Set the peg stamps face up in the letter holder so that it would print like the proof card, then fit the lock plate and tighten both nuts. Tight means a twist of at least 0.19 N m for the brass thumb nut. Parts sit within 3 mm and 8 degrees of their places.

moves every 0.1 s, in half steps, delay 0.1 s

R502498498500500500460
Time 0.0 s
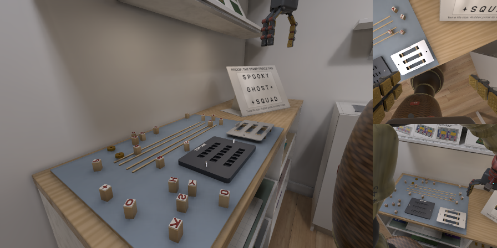C517 R590480433500600500587500550132e612362341

R498496496500500500460
R493496490500500500460
R480496477
R463498458500500500460
R440496436500500500460
R420496417500500500460
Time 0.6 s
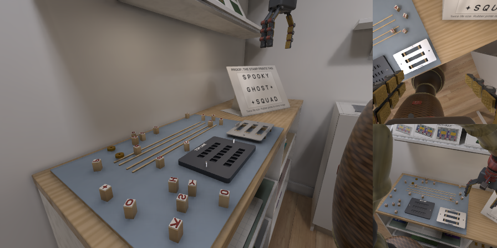C517 R585480427500600500587500549113e611361336

R410496406500500500461
R405498400
R407500404
R416502413
R433506432
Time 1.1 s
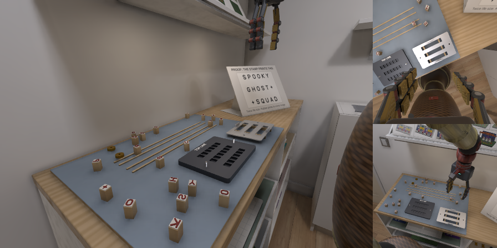C517 R559480402501600501587499549070e609359325

R455512451
R476512472
R491506487
hold
hold
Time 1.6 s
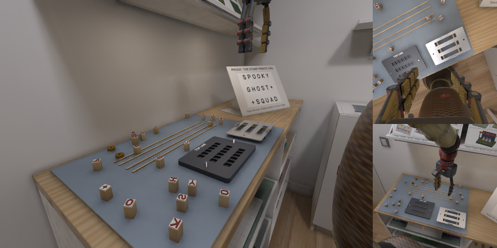C517 R552482395500600500587500549070e608360324

R504498500
hold
hold
R506496500
hold
hold
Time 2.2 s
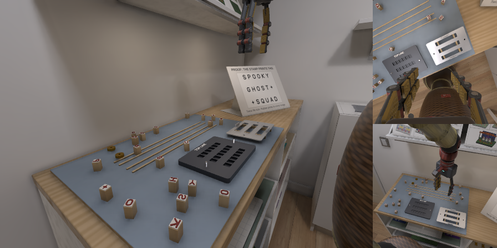C517 R553482395500600500587500549070e608360324

R504496498
hold
hold
R504500500
R504508500e496510504
R504518500e496522504
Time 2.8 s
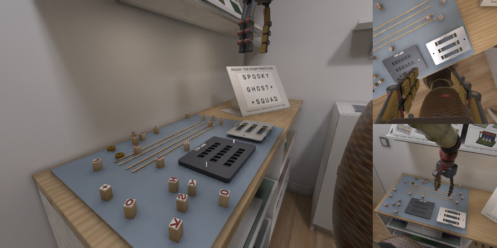C517 R553483395500600500587500549070e608360324

R502530498e496534504
R502538498e496540504
R502548498e494544506
R504550500e495546508
R504544500e494546506
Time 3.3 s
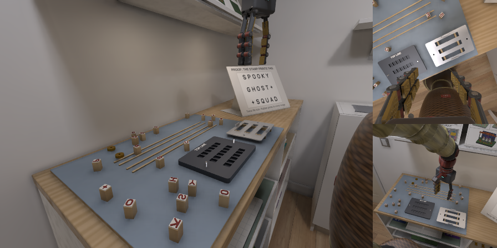C517 R553495395500600500587500549070e607370324

R504540500e496544504
R504540498e496544504
R504538498e496544504
R502540500e496544504
R502538500e496544504
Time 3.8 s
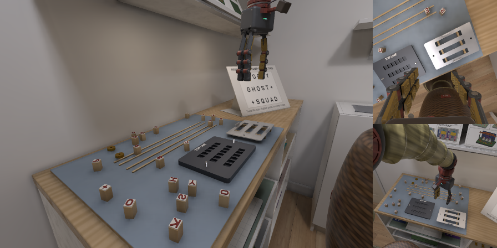C517 R553506395500600500587500549070e607381324

R504538500e496544504
R504540500e496542504
R504540500e496542504
R502540498e496542504
R502536498e498542502
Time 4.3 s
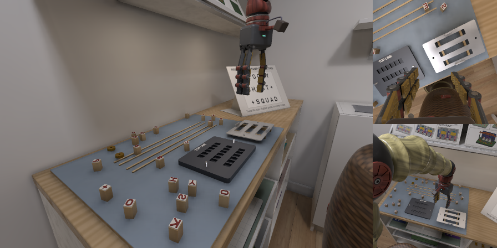C517 R553517395500600500587500549070e607391324

R502538500e496542504
R504536500e496542504
R504538500e496542504
R502536500e498542502
R502540500e496544504
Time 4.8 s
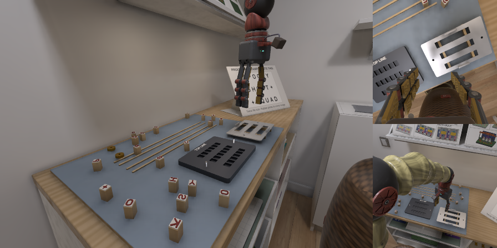C517 R553527395500600500587500549070e607402324

R502538500e496544504
R504538498e496542504
R504536498e498540502
R502534498e498540502
R502528500e500540500
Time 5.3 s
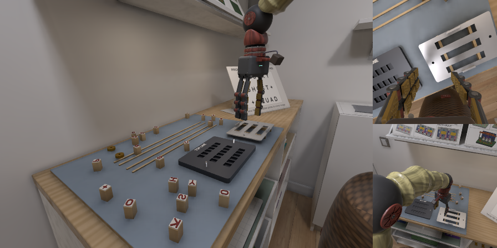C517 R553536395500600500587500549070e608412324

R502518500e500532500
hold
hold
hold
hold
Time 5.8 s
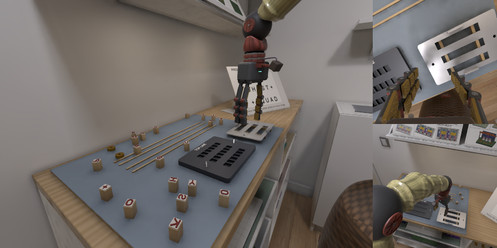C517 R553539395500600500587500549070e608416324

hold
hold
R500498506500496500460
R497498516502492500460
R491498539500482500460
R482498565500470500500
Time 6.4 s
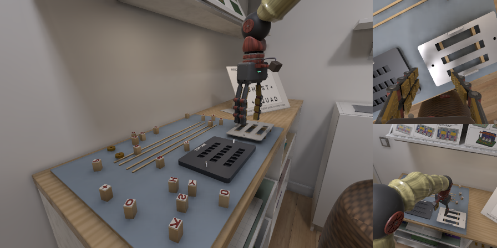C517 R552539397500600500585500553070e606416326

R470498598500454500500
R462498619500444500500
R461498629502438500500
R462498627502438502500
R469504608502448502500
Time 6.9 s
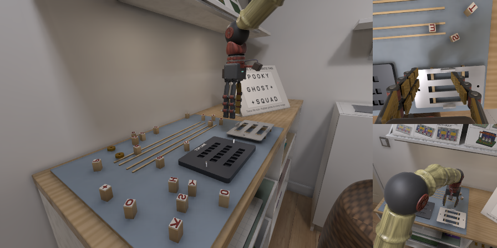C517 R543539428501600499550501587066e594424348

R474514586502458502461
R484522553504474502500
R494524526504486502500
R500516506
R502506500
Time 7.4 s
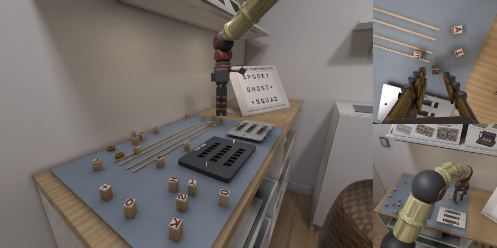C517 R538544441500600500530500596027e589430359

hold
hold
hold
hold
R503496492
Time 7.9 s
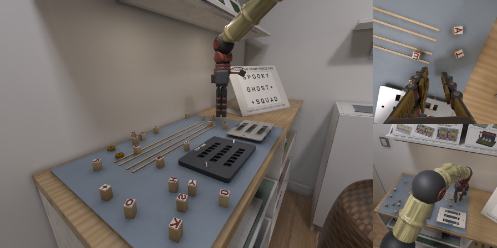C517 R538545441500600500530500595027e589430359

R505496480
R505498458
R508498439500502500500
R508496435
R506496445
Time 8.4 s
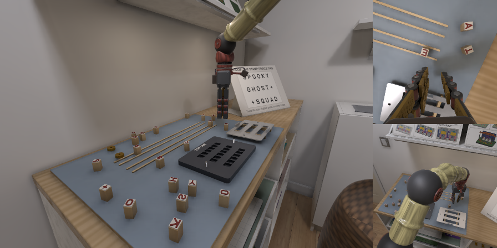C517 R539545430500600501531499595027e591426351

R506498468
R505498488
hold
R502496500
hold
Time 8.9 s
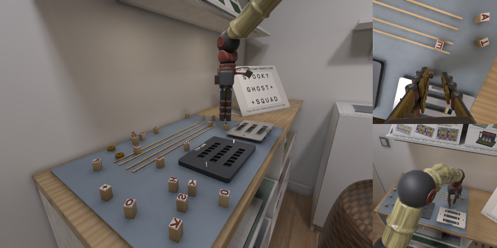C517 R540545426500600500531500595027e592425349

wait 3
R502496498
hold
hold
R502496500
hold
hold
R500496504
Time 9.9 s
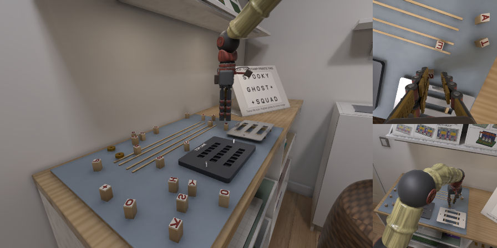C517 R539545426500600500531500595027e592425349

R495496512
R482498535500498500500
R470498560500496500500
R452498589500494500500
R443498608500492500500
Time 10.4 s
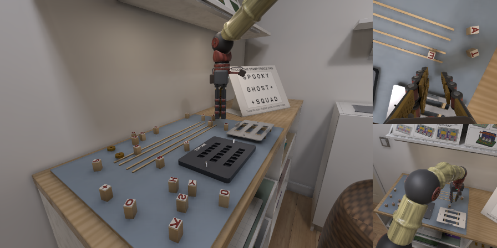C517 R531544440501600500528500596027e586431358

R439498610500492500500
R447498602502492502500
R459496575502494502500
R475496550
R488494523502498502500
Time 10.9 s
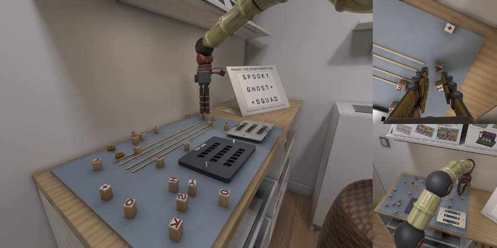C517 R521545460501600499523501597027e576445375

hold
R502496500
hold
R502498500
hold
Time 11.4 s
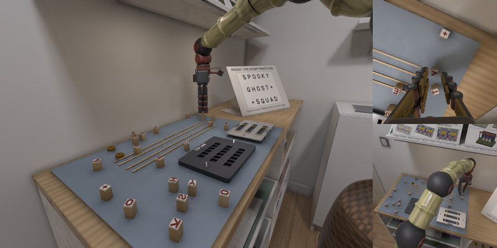C517 R520545461500600500522500597027e576446376

hold
R502504498
R504512498500502500500
R504518498500504500500
R502520500500504500500
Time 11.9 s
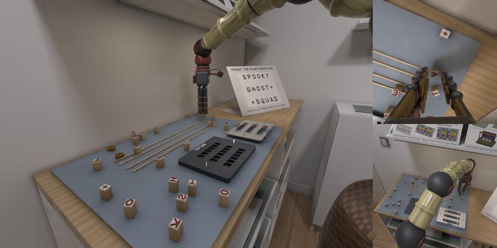C517 R520548461500600500524500597027e575446376

R502518500
R502516498500502500485
R502510498
R502506498
hold
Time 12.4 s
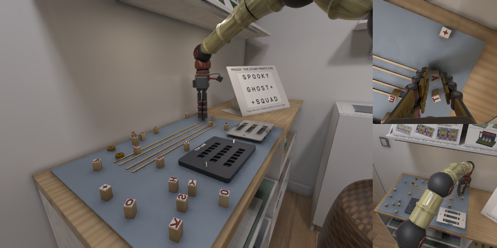C517 R520551461501600500525500597026e575448377

R504498500
hold
hold
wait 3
R502490498
R502482498
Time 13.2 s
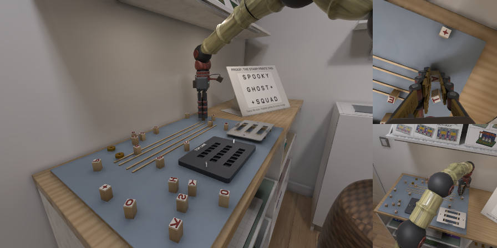C517 R520551461501600500525500597017e575448377

R502464498
R504452494
R505454480500494502500
R505466460500488500500
R507482425500478500500
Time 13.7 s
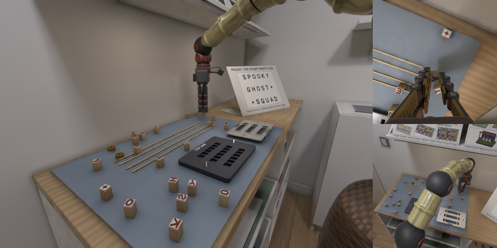C517 R520543457500600500521500598017e577443372

R509490395500468500500
R511494369500460500500
R512494357498456500500
R512496353498454498500
R512498353496454498500
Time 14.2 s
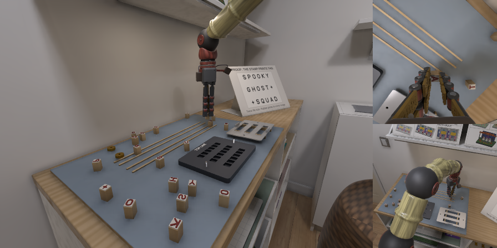C517 R522542425500600501488499599017e584428351

R512498353496454498500
R512498353496454500500
R512496353498454500500
R512496351498454500500
R512496351496454500500
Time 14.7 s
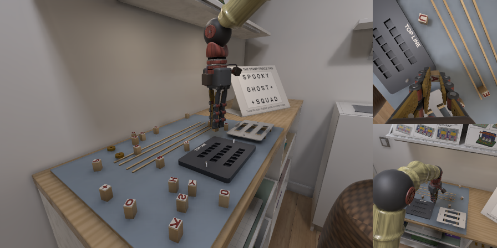C517 R524542384500600502447498585017e595420329

R512498353496454500500
R511500365496458498500
R508502379496462498500
R506506409496472500500
R504510440496480500500
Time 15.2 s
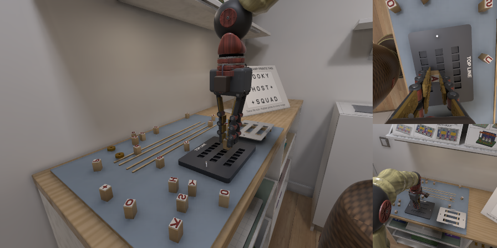C517 R526543356500600501424500565017e605417316

R504506470
R503502488498496500500
R502498498
hold
hold
R502500498
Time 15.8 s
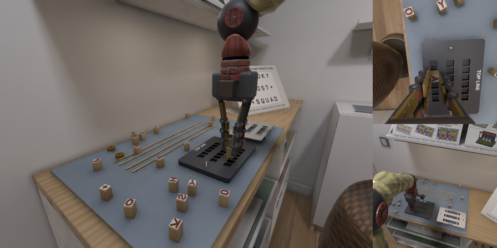C517 R526545352500600500421500561017e605417316

R502504496
R504508496
R502508496
R502508498
R502508500
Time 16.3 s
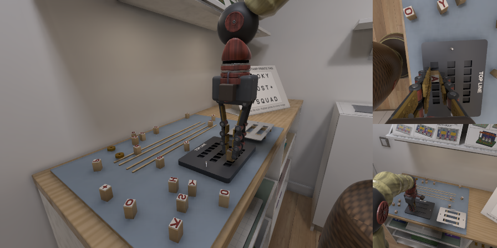C517 R526547351500600500421500561017e604417316

R504508500
R504508500
R502510498
R502508498
R502504498
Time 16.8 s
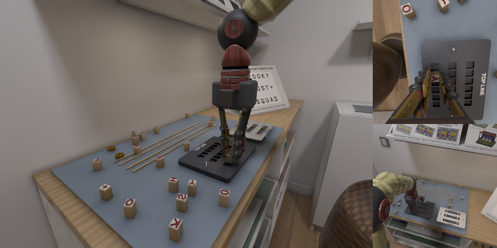C517 R526550351500600500421500561017e603417317

R502498500
hold
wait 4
R502498498500500500510
hold
hold
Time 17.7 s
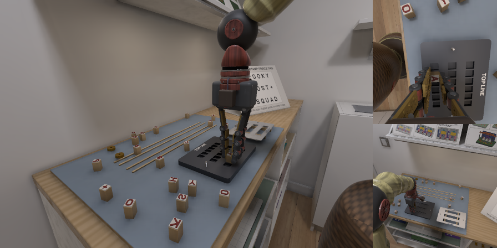C517 R526549352500600500421500561017e602417317

hold
hold
hold
hold
hold
R502490500
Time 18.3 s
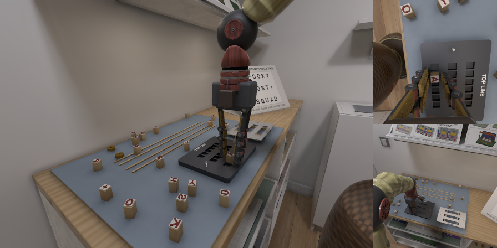C517 R526550351500600500421500561027e603417317

R502482500
R498470496
R489466491500496500500
R464472476500490500500
R439484462500482500500
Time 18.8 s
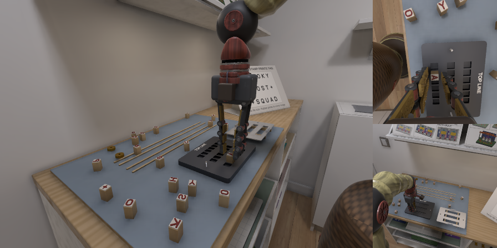C517 R523544349500600500419500559027e604417316

R410494444500474500500
R391496433500468500500
R387498431500468502500
R398500437498470502500
R423500451498476502500
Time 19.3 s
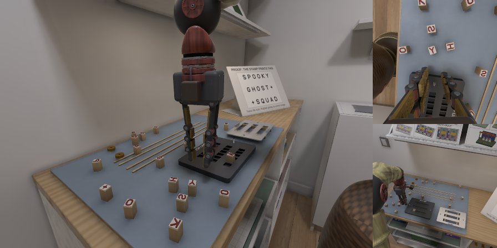C517 R497544334501600501407501537027e585420316

R450502467498484502500
R477502484498492502500
R494500494
hold
R502496500500500502500
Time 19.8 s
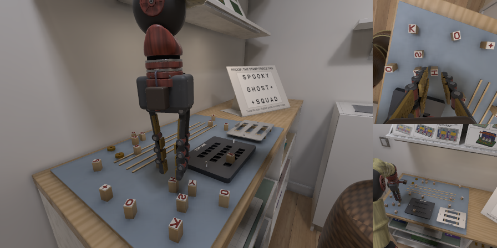C517 R490545330501600500405501530027e580422315

hold
hold
hold
R504506500
R504514498
R504520498
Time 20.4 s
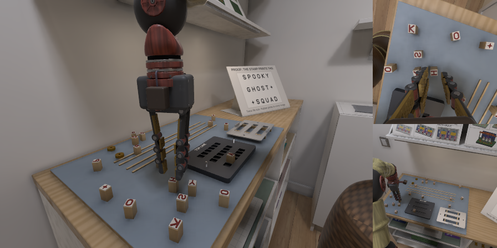C517 R490546330500600500405500530027e579423315

R504518496
R504518498
R504514498500500500484
R502510500
R502506500
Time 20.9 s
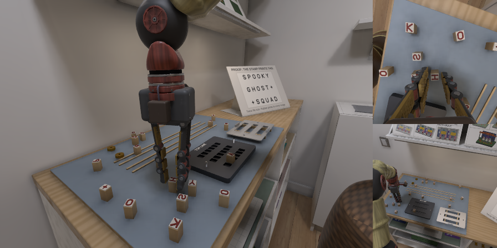C517 R490551329501600500405501530027e577424316

R502502500500500502500
hold
hold
hold
hold
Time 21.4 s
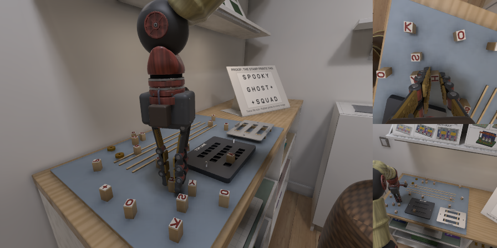C517 R490552329500600500405500530017e577424316

hold
R504490498
R504480500
R506462504
R511450509500502500500
R526450526500508500500
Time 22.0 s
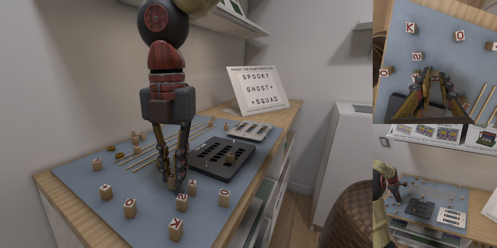C517 R491546330500600500405500530017e580422315

R545462545500512500500
R567478566500516500500
R578488581500520500500
R586496588500524498500
R588498592502524498500
